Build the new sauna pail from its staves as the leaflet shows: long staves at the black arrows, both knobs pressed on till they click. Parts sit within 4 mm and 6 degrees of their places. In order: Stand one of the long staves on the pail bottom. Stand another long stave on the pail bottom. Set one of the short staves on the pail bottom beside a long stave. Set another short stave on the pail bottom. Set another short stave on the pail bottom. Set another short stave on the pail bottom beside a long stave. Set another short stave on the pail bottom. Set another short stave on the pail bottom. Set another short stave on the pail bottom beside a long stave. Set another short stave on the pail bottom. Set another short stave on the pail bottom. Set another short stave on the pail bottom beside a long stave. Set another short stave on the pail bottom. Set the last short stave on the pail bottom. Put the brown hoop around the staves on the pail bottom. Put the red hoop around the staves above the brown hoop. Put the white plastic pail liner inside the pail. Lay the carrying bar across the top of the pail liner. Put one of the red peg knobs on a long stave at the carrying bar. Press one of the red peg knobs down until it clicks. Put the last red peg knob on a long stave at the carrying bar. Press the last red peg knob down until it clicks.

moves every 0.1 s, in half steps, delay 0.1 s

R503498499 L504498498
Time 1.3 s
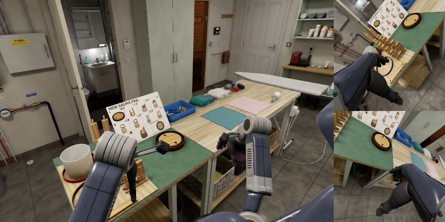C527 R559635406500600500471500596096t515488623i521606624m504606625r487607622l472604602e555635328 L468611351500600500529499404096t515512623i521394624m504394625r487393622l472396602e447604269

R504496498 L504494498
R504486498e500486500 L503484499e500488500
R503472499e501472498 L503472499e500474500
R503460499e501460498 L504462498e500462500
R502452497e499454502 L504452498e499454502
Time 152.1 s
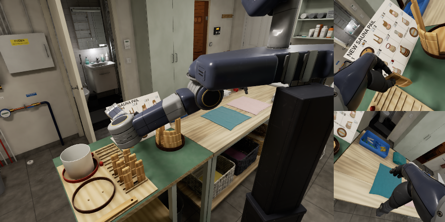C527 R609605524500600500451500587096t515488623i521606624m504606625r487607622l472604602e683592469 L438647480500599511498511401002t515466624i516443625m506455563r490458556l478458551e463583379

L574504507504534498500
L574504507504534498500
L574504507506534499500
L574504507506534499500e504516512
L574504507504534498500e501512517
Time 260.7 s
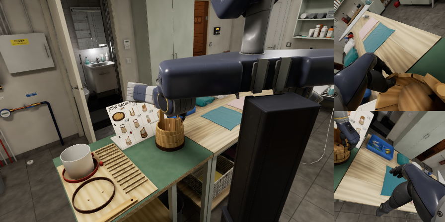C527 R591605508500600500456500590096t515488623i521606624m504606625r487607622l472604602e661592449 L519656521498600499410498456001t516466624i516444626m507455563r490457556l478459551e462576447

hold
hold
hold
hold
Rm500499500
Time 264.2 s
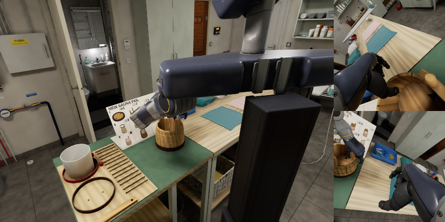C527 R573598504490599496460500592047t515504624i515589626m506544574r490540566l478539560e652589460 L517651520502600502411502455042t515492625i515413625m506457573r490460565l479461559e466602437

R408486477495504516500e440492538 L468444465493470496500
R410486478495506516500e438494534 L464454463492466495500
R410486478495506516500e436494530 L464462463490466494500
R410486478496504514500e433494527 L464464463491466492500
R410486478496504514500e431496523 L464466463493466493500
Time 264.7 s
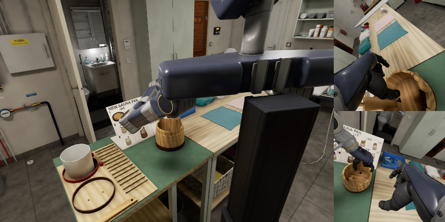C527 R549595499478597491464500593047t515504624i515589626m506544574r490540566l478539560e635586470 L509637513506600497425502434048t515496625i515411625m507456574r490460566l479461560e456602427

R413488480495504516500e434496518 L464466463493466493500
R420496480496504514500e443498511 L465466461493466493500
R440506483498504511500 L465464461495466492500
R463514488497502508500 L467464462495466492500
R485510493 L467466462494466491500
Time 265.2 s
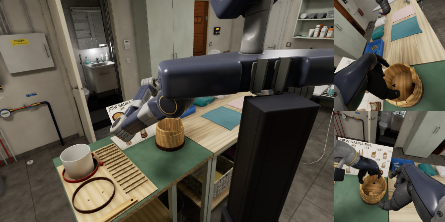C527 R524593494466593488467500595047t515504624i515589626m506544574r490540566l478539560e618585475 L498627503515599494451502413048t515496625i515411625m507456574r490460566l479461560e451604415

L466464464495468492500
R504500498 L467464462496468491500e487502464
L465466461496466491500
L465466461496466491500
L465464461499466490500
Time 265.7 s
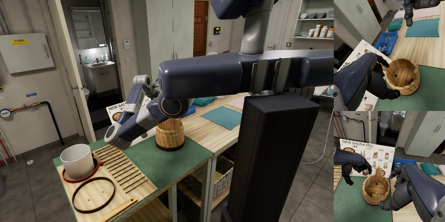C527 R521595494463592487468500595047t515504624i515589626m506544574r490540566l478539560e617586474 L487617492526597497486501401048t515496625i515411625m507456574r490460566l479461560e448606403

L465464461499466490500
L467466462499468490500
L468470461501468491500
L470476465500470493500e499502468
L478490472499476494500
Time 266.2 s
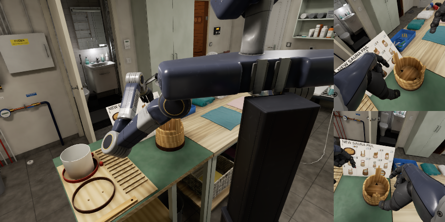C527 R520595494463592487468500595047t515504624i515589626m506544574r490540566l478539560e617586474 L477607482535593507518501402048t515496625i515411625m507456574r490460566l479461560e448609393

L485504479500484496500
L493506489499492497500
L499500497500498500500
L503498499
hold
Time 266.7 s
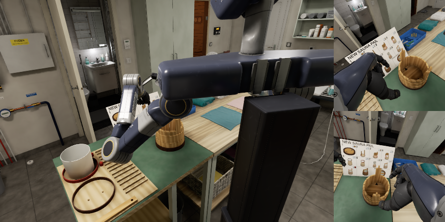C527 R520595493463592487468500595047t515504624i515589626m506544574r490540566l478539560e617586474 L473607478537592512532500405048t515496625i515411625m507456574r490460566l479461560e450611388

hold
hold
L507498497
hold
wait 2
R503502499 L504504498
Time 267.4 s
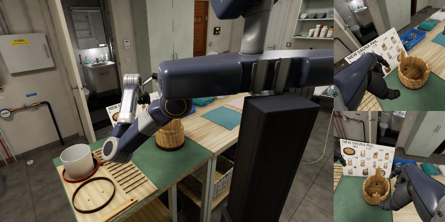C527 R520595493463592487468500595047t515504624i515589626m506544574r490540566l478539560e617586474 L474607478537592512531500405048t515496625i515411625m507456574r490460566l479461560e450611388

R504512498e500512500 L504514498e499512502
R502526497e500526500 L502524497e496526502
R502538497e500538500 L501536498e498536503
R503546499e501546498 L503546499e504544500
R503550499e502548497 L503550499e506548499
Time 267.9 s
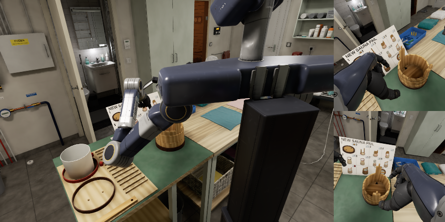C527 R520599493463592487468500595047t515504624i515589626m506544574r490540566l478539560e617592474 L474611478537592512531500405048t515496625i515411625m507456574r490460566l479461560e450616388

R504544498e501544498 L504544498e502542501
R504538498e500540500 L502538497e499540502
R504538498e500542500 L502538497e499540502
R502540497e500542500 L504540498e499540502
R501538498e499540502 L503538499e498538503
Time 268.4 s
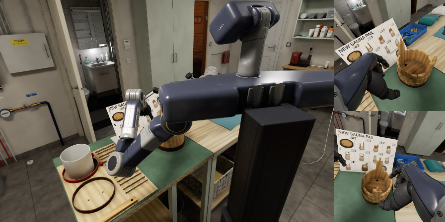C527 R521613494463592487468500595047t515504624i515589626m506544574r490540566l478539560e618604474 L474626478537592512531500405048t515496625i515411625m507456574r490460566l479461560e451629387

R503538499e500540500 L501538498e498540503
R504540498e500542500 L502540497e501542503
R502538497e500542500 L504538498e499540502
R502536497e499538502 L503536499e498538503
R503530499e498534503 L501530498e494534506
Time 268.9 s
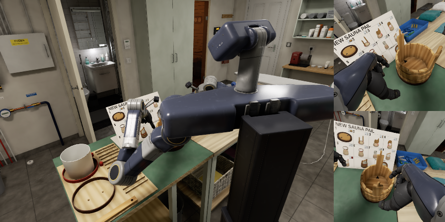C527 R521624494463592487468500595047t515504624i515589626m506544574r490540566l478539560e617616474 L474636478537592512531500405048t515496625i515411625m507456574r490460566l479461560e451640387

R503520499e498524503 L502518497e491522506
L504506498
hold
hold
hold
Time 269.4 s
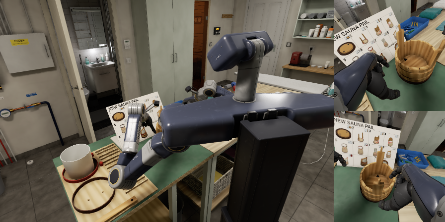C527 R520629494463592487468500595047t515504624i515589626m506544574r490540566l478539560e617621475 L474642478537592512531500405048t515496625i515411625m507456574r490460566l479461560e450645388

hold
B499502503
B496509513
B491520530
B486530546
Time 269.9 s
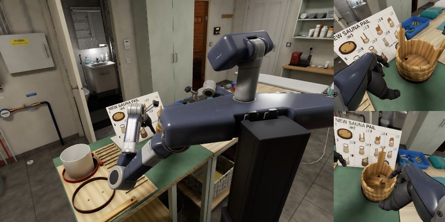C527 R518629493463592486466500594047t515504624i515589626m506544574r490540566l478539560e614621474 L472642476536592513533500406048t515496625i515411625m507456574r490460566l479461560e448645385

B482536556
B481539559
B482536555
B486529545
B491518529
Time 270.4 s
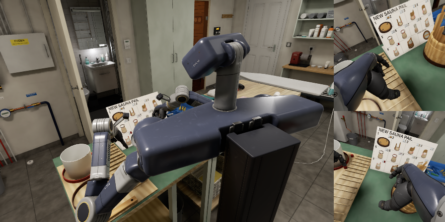C527 R477629467467592480448500585047t515504624i515589626m506544574r490540566l478539560e576621470 L435642442534592520551500414048t515496625i515411625m507456574r490460566l479461560e432645349

B497508513
B500508513
B501519527
B501532544
B500541556
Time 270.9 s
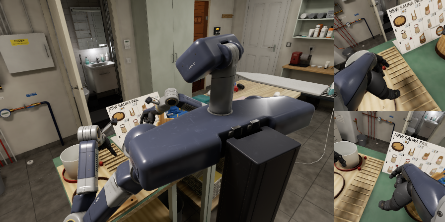C527 R466629459468592477442500581047t515504624i515589626m506544574r490540566l478539560e559621468 L426641431531593522558500418048t515496625i515411625m507456574r490460566l479461560e426645334

B499545560
B499542556
B500534546
B500521530
B500508512
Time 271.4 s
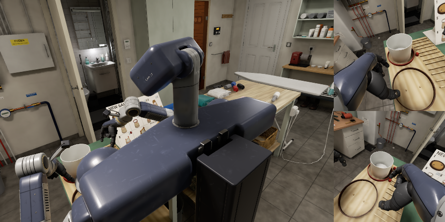C527 R421629426475592471425500566047t515504624i515589626m506544574r490540566l478539560e516621459 L389642389526592530575500434048t515496625i515411625m507456574r490460566l479461560e415645301

hold
hold
hold
hold
hold
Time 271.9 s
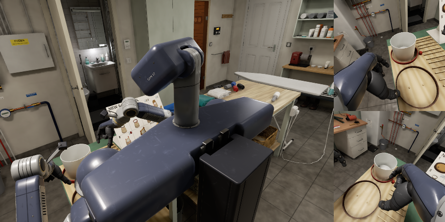C527 R421629425475592470424500565047t515504624i515589626m506544574r490540566l478539560e513621458 L389642388525592529576500435048t515496625i515411625m507456574r490460566l479461560e414645297

hold
hold
hold
R512500503500504500500 L498494499500504500500
R518508505500508500500 L492496497500506500500
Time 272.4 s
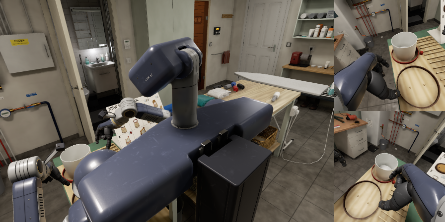C527 R420629424475592470424500565047t515504624i515589626m506544574r490540566l478539560e512621458 L388642387525592529576500435048t515496625i515411625m507456574r490460566l479461560e414645297

R517538503500506500500 L493528496500506500500
R512568503500504500500 L498562499500504500500
R509580501e532548490 L502576501
R506580502e534544488 L503576499
R504580500e530544483 L503574499
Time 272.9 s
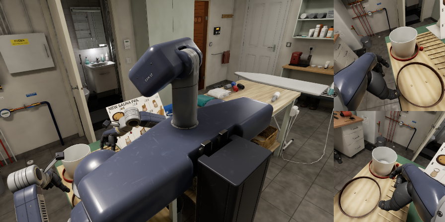C527 R423642425474592471427500568047t515504624i515589626m506544574r490540566l478539560e519629456 L386653387527592528573500432048t515496625i515411625m507456574r490460566l479461560e421651297

R503578499e528542482 L503574499
R503578499e526540481 L501574498
R503578499e526538481 L501572498
R503578499e526536478 L503562499
R503576499e523532479 L503546499
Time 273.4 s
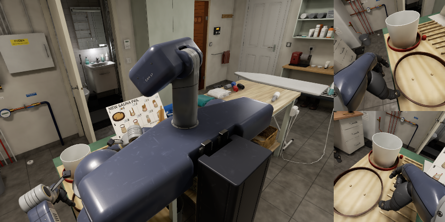C527 R423665425474592471427500568047t515504624i515589626m506544574r490540566l478539560e526641451 L386674387527592528573500432048t515496625i515411625m507456574r490460566l479461560e437661300

R503564499e519526481 L503524499
R503548499e514520485
R503526499e507510493
R503508499e503504499
hold
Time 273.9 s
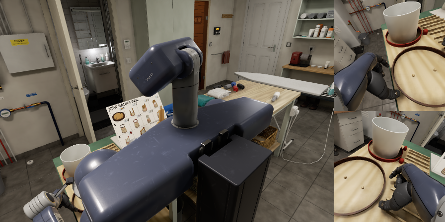C527 R423680426474592471427500568047t515504624i515589626m506544574r490540566l478539560e530647447 L386680387527592528573500432048t515496625i515411625m507456574r490460566l479461560e441663301

hold
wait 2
L501500498
hold
L501498498
hold
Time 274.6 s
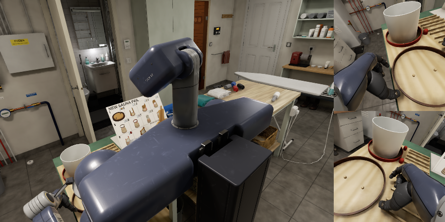C527 R423680425474592471427500568047t515504624i515589626m506544574r490540566l478539560e530647447 L386680387526592528573500432048t515496625i515411625m507456574r490460566l479461560e441663301

hold
R501512498499502502500 L503512499
R498524496 L504524500500502500500
R498528496502500501500 L505528503e512504503
R496526495502500501500 L507524504e512502503
R497514493 L507514504e510504504
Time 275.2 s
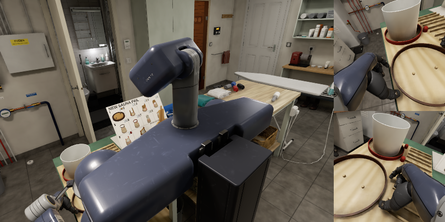C527 R422685425473592472427500569047t515504624i515589626m506544574r490540566l478539560e531649445 L386685387527592528573500431048t515496625i515411625m507456574r490460566l479461560e443664302

R495504492 L508504505e505502503
R495498492 L510498506e501502503
R497498493 L508498505e501502503
R499498494 L507498504e501502503
hold
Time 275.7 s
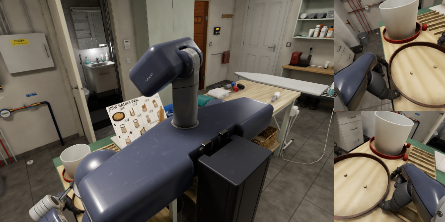C527 R421687424473592472427500569047t514504624i514589626m506544574r490540566l478539560e529650444 L388687388527592528573500431048t514496625i515410625m507456574r490460566l479461560e445664303

hold
R499486494t502500500 L507488504
R498472492 L508476505503500499500i501501501
R500458493t503500500e486482515 L507460504t503499500
R500446493t504500500i502500499 L507444504t504499500i502502501
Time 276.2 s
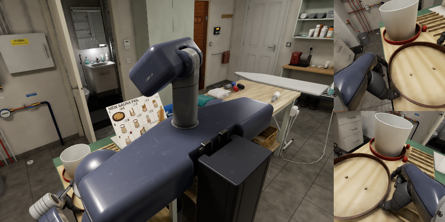C527 R420685423473592472428499569048t513504624i514589626m506544574r490540566l478539560e528649444 L388685389526592528573500432048t513496624i514410625m507456574r490460566l479461560e444664303

R500430493498498499500 L507428504t503500500m500500499
R502416494t505500501i503499500 L508418503i501502500r500500499l500500499e437470484
R500410493 L508412503e431464485
R500412493t505501501 L508410503i501501500m500500499e430462491
R502412494e470456521 L508410505e431458497
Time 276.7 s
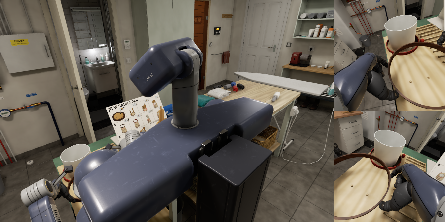C527 R420665423473592472428500569049t514503624i515590625m506544574r490540566l478539560e523641450 L388665388526592529573500432048t512497624i514411625m507456573r490460565l478461559e431658299

R502410497t505502500e470452521 L508412505e432452499
R504410498e472454518 L512412507
R509412501e478456517 L516412512
R520420513499500502500t505502500e493460519 L526418526500504500500
R532430528499502502500i501498501e510466521 L538428541
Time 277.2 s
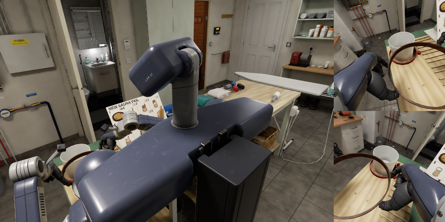C527 R421641424473592472428500569048t514504624i515590625m506544574r490540566l478539560e516629456 L388641389526592529573500432049t512497624i514410625m507456573r490460565l478461559e412645299

R547446542500502500500 L550444555503506499500
R556462550500502500500 L558462565503508499500
R558478554499504502500t505502500 L562478570
R560486555499504502500 L562486570501506498500
R562490556498504499500e563508509 L564490571501508498500e472472567
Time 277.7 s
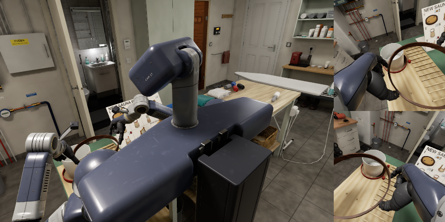C527 R433628437472592473430499572048t514504624i515590626m506544574r490540566l478539560e526625461 L400629404527592528571501429049t512497624i513410625m507456573r490460565l478461559e399634312

R562492556498504499500t506503500i502497500e564504507 L564490571
R560492555500504500500 L565490570502506501500
R560492555500504500500 L565490570502508501500
R560492555500504500500 L564490571503506499500
R559492556500504500500e555506492 L562490570503506499500e500474578
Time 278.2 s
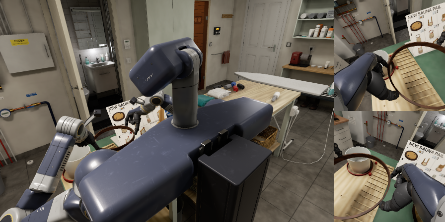C527 R449626452471592474433500575048t515503624i515589625m506544574r490540566l478539560e543628461 L413627420528592526567500426049t512497624i513410625m507456573r490460565l478461559e393627331

R559492556t506504501e552502493 L562490570503506499500e503470578
R560490555500504500500t505504501e549504491 L563490568501506498500e509474579
R560492555e542504489 L563490568501506498500e516476579
R557492555498504499500e540502490 L563490568503506499500e520476577
R557492555497504501500e537500490 L563492568503506499500e526476575
